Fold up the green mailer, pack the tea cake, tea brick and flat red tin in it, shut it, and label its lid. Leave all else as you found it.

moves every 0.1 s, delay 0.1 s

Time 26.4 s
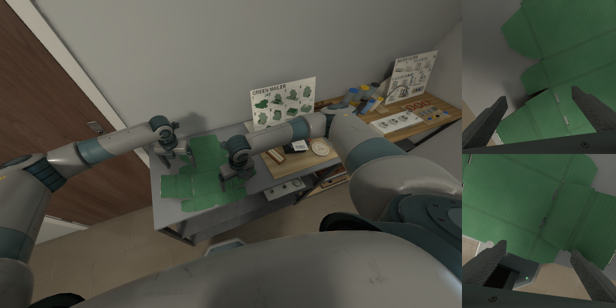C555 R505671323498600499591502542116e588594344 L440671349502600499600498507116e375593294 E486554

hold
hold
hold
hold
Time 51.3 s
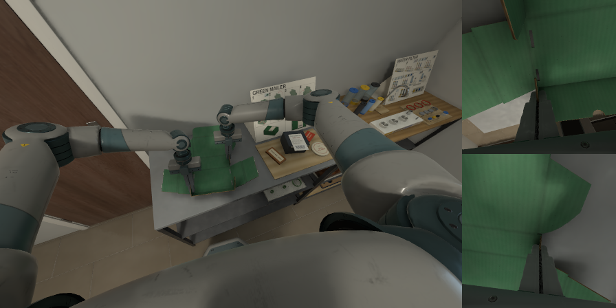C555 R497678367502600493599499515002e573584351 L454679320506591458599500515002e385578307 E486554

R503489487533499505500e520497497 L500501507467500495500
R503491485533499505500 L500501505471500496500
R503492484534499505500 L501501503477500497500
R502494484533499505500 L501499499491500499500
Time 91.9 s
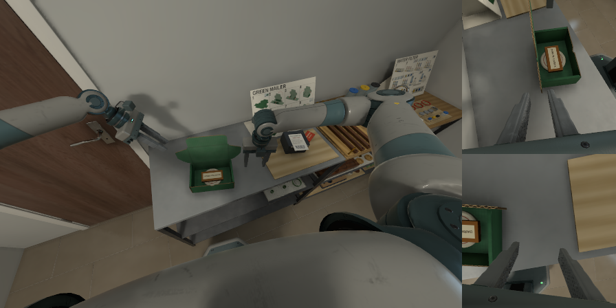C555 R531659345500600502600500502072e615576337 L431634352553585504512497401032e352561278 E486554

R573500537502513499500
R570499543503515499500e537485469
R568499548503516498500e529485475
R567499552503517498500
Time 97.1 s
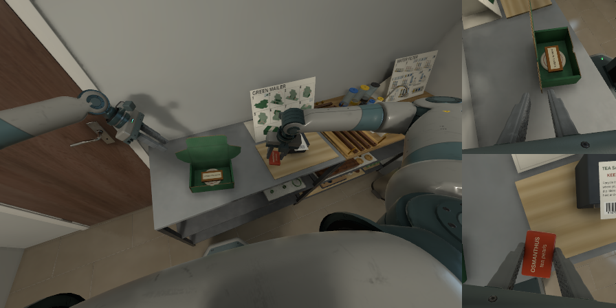C555 R550659353501599514600500491051e632572325 L431635352553585504512497401032e352561278 E486554

R429500467500489500500e441521540
R428501473500491500500e434520540
R427502481500493500500e430520537
R427502488500494501500e426516533
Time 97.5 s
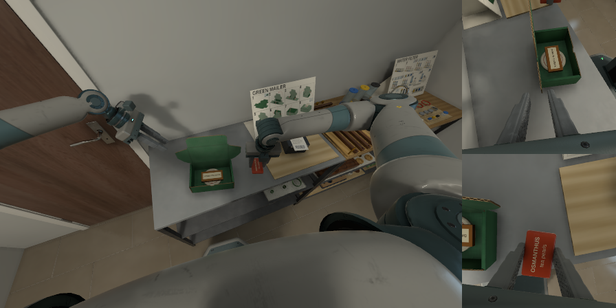C555 R528660343500599514600500503051e614578337 L431635352553585504512497401032e352561278 E486554

R426503493500495501500
R426502497500496501500
R426503498500497500500
R425503499500497500500e424511515
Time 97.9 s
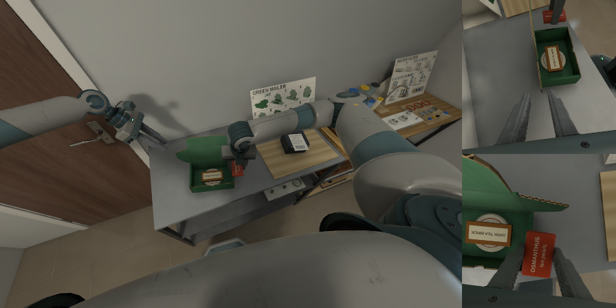C555 R505661341499599514600500508051e591583347 L431635352553585504512497401032e352561278 E486554

R425503500500497501500e425507511
R429502500500497501500
R449501499
R472500499
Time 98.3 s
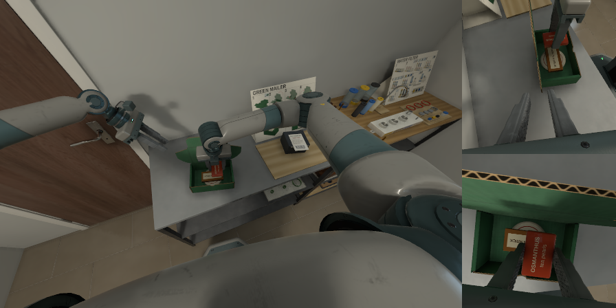C555 R481662341499599513599500511051e567586351 L431635352553585504512497401032e352561277 E486554

hold
hold
hold
hold
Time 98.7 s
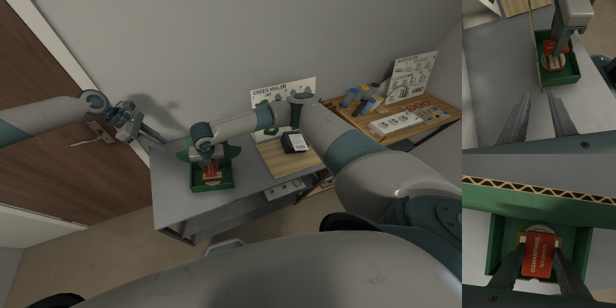C555 R477662341498599513599500512051e560587351 L431635352553585504512497401032e352561278 E486554

hold
R501518499
R501536499
R501543499
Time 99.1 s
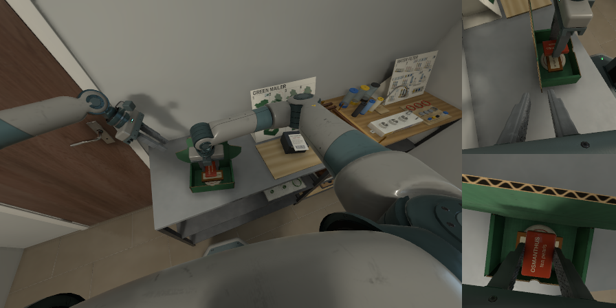C555 R477665341498599513599500512051e560587351 L431635352553585504512497401032e352561278 E486554

R501536500
R501525500
R501518499
R501510499501499500500
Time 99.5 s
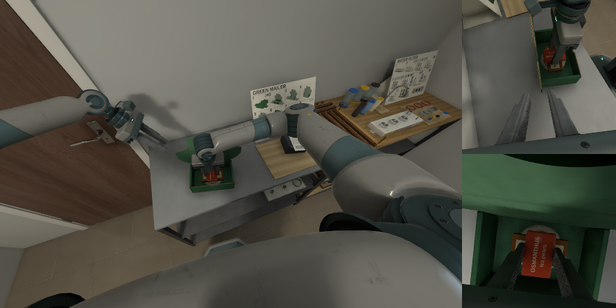C555 R476676341498599513599500512051e560595348 L431635352553585504512497401032e352561277 E486554

hold
hold
hold
R501500499500500500517
hold
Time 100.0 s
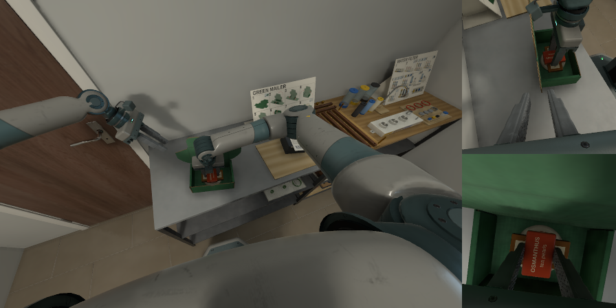C555 R476678341498599514599500513051e560596348 L431635352553585504512497401032e352561278 E486554

hold
hold
R502495499499500500500e500495502
R502473498495500500500e502482507
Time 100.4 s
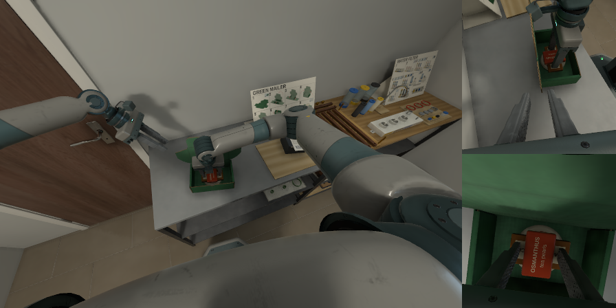C555 R476678341498599514599500513068e560596348 L431635352553585504512497401032e352561278 E486554

R505448497490498499494e506468512
R513434496489492498500e514459514
R524434495490483498487e523459512
R538444494493473498500e536460509
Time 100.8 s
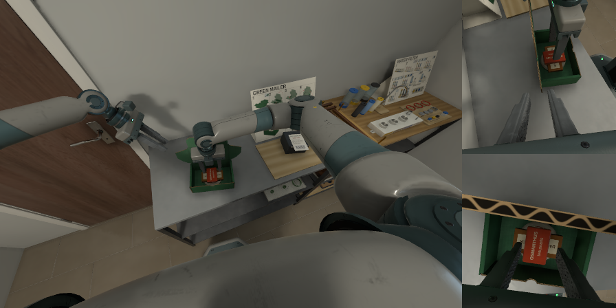C555 R479664340499600505599500517051e562589351 L431635352553585504512497401032e352561277 E486554

R549452494496465499490e547462505
R555459495498460500500
R556463497500459501491
R551468501502459503500
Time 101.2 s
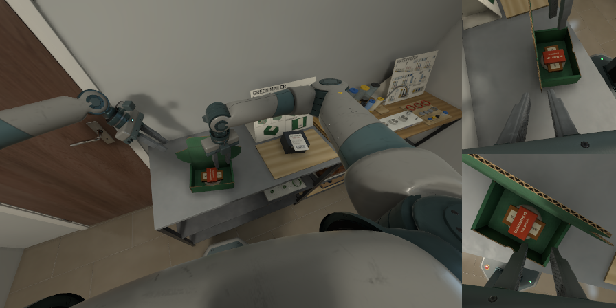C555 R493649339499600500586501552031e575576353 L431635352553585504512497401032e352561277 E486554

R545474507503460506500
R537480514504462510500
R529486522505464514500
R523491527506466518500
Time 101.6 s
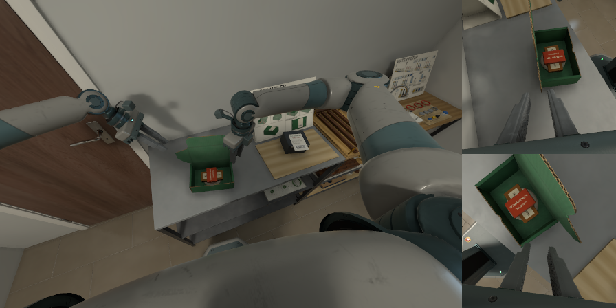C555 R507641342491600502556503583032e595568349 L431635352553585504512497401032e352561278 E486554

R518495531507468521500
R516495533507468523500
R515496533507468523500e551501466
R515495534508469523500e541504469
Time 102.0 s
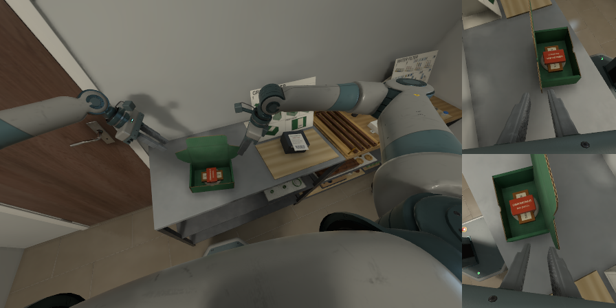C555 R512639352468595500521507597032e615568339 L431634352553585504512497401032e352561278 E486554

R514495532508471522500e532505474
R511496524506479517500
R506497513504487510500
R502498505
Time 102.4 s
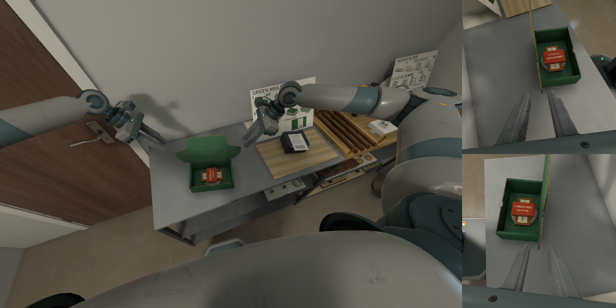C555 R516638361449586494491502600032e627569330 L431634352553585504512497401032e351561278 E486554

hold
hold
hold
hold
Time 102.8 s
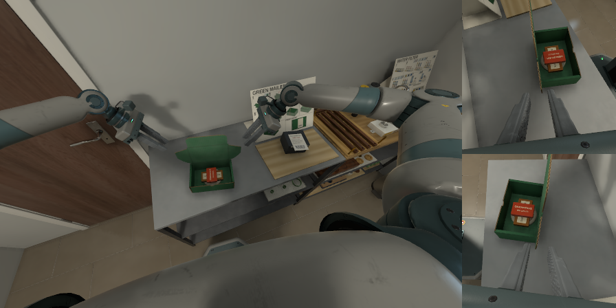C555 R516638362447585493488500599032e628570329 L431634352553585504512497401032e352561278 E486554

hold
hold
R500499498
R500499497
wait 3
R491516498 L510516499501501500500
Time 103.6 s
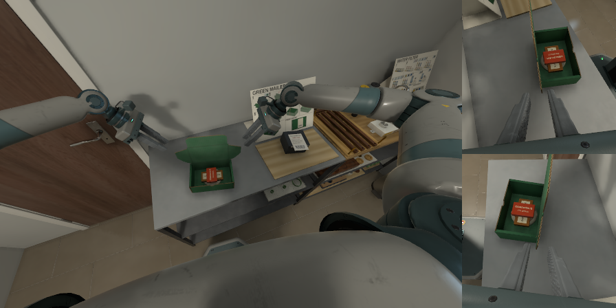C555 R516638361447585493488500599032e628570329 L431634352553585504512497401032e352561278 E486554

R482531497500501500496 L520531499502501500496e509515511
R478538496 L525539499
R481532497500501500496 L523536499502500500496
R487520497 L518528499
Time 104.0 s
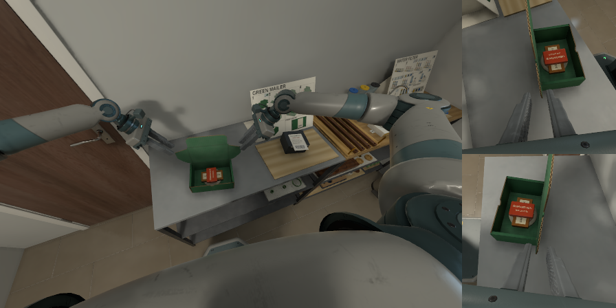C555 R511647361447585493488501599023e625574331 L436643353553585505511499401024e354564280 E486554

R494509497500500500496 L514521498501500501496
R498503497
R500500498500500500496 L505506499500500500496
hold
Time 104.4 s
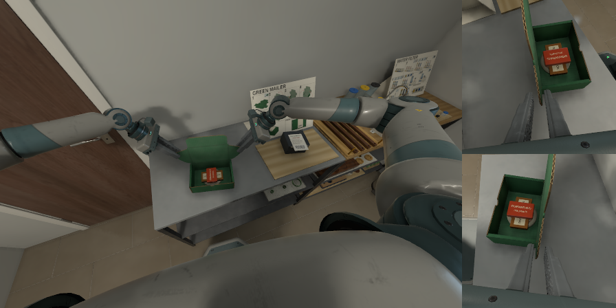C555 R509650360447585493488501599015e622577332 L440650352552585506511500401016e356569283 E486554

R500499499500502500496 L501500499500498500496
R499500494500513500500 L501499495500487500500
R499500489500525499497e509512489 L502499490500475501497e487489486
R499499484500533499500e510525484 L504499485500467501500e486487483
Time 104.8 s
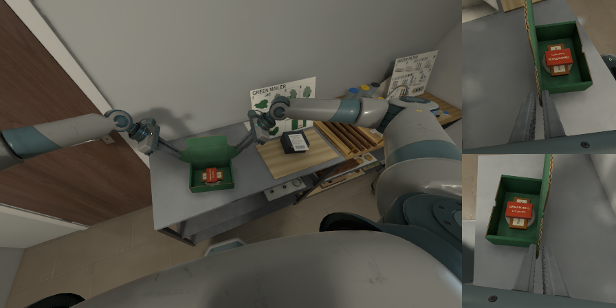C555 R509651360447585497495501600007e622577331 L441651352552585509518499402007e356569282 E486554

R497497483501536500497e506531484 L506498483500464500497e487497483
R496498485500537500500 L508498484500464499500e491515482
R494499487500537500500 L509499487500463499500e496537482
R492499488500538500500 L510499489500462499500e501548485
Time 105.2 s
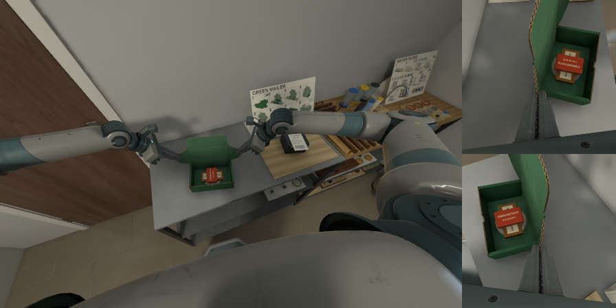C555 R508651355451585517533500594002e625585327 L442651348544586528554500416002e351567277 E486554

R490498488500540500500 L511498491500460499497e509547495
R488498488500542501500 L513498491500458499500
R487498489500543501500 L515498493501457499500
R486499490500543500500e436540518 L516499494500456500505
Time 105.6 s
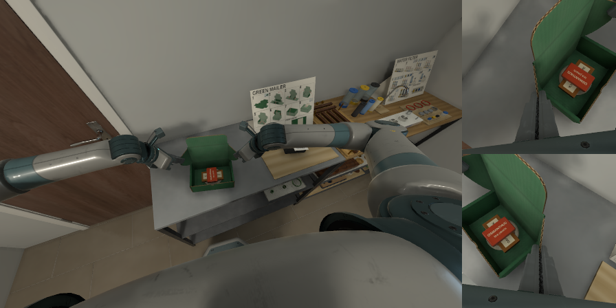C555 R506650352463586537571500571002e618595329 L446650344527586544585500447002e353581274 E486554

R485499491500543500500e427537519 L517499496500456500500
R485499492500542500500e425534516 L517499497500458500500
R485499493501538500500e428534509 L516499496502462500500
R488500493504531501500e440535498 L513500495504468500500
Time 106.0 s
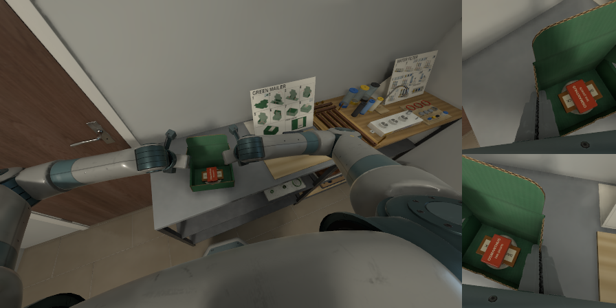C555 R501650349484585549595500531002e596608334 L451650343504586551600500492002e365593284 E486554

R492503493508519502500 L509502492509478500500
R496505492513508502500 L505505490513487501500
R499508492517500503500 L503508488517493502500
R500509492519497503500 L502509487519495503500
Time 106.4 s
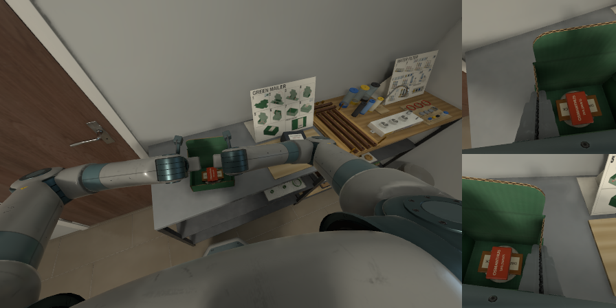C555 R499652347493579562599500510002e581619332 L454652341490579561599500517002e377605289 E486554

R501510493520496503500 L502510487520496503500
R501510493521496503500 L502511488521496503500e510528486
R501512494521496504500 L502512488521496503500e512527486
R501512495521497504500 L502512489521496504500
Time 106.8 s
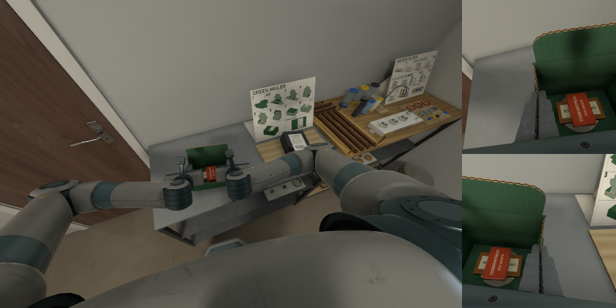C555 R499655346489565575599501514002e583622329 L454655338485565575598499520002e380612285 E486554

R501512496521497505500e512516480 L502513490521496504500
R501513496521497505500e515521473 L502513490521496504500e515533477
R501513497521496505500e518523468 L502514491521496504500e515537470
R501513497520496504500e518524466 L502514491520496504500e515539465
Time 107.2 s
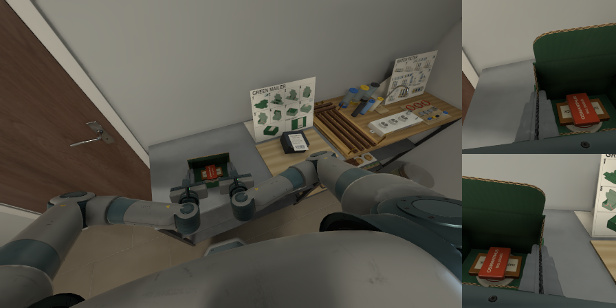C555 R499660345483545588598502518002e586627322 L455659335479545587597499524002e384621280 E486554

R501512497518497504500e518522466 L502512492518497504500e513535464
R501509498514497503500e514518470 L502510494514497503521e511529468
R501505499509498502500 L502506496509498502500e508519478
L501503498505499501500
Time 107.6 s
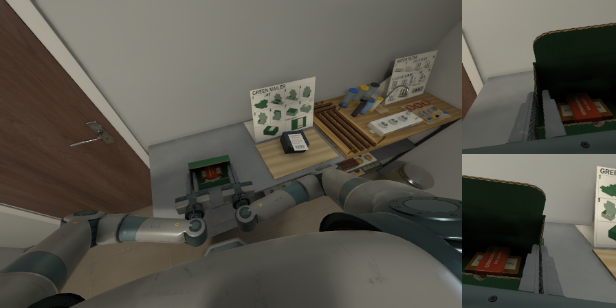C555 R499664344477526594597502523002e593635311 L455664333474526593596498527023e389634268 E486554

R500501500502500501500
R500500500 L501500494496501499500e498502494
L505500476482501496500e495502491
L509499461468502493500e496501493
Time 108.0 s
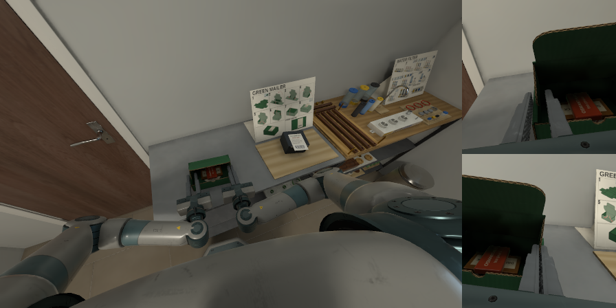C555 R499664344477524594597502523002e593636309 L456664331474529592596498527023e389636265 E486554

L512496460459502491500e500498503
L513493467456503490500e504495514
L513490477460503491500e507492522
L512488485465504492500e502476540
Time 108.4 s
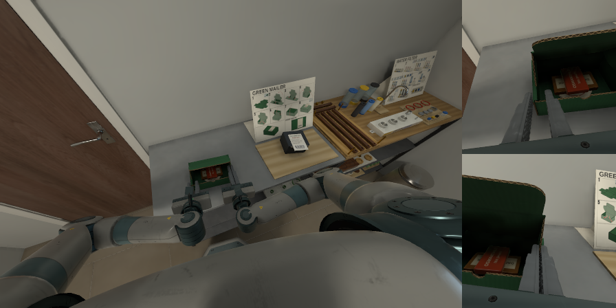C555 R499664345477524594597502523002e593636310 L459663321480565574596500526023e389635266 E486554

L511486489470504494500e498464550
L509485492473504495500e496462547
L509479492474508497500e497463542
L511466492472517499500e498458543
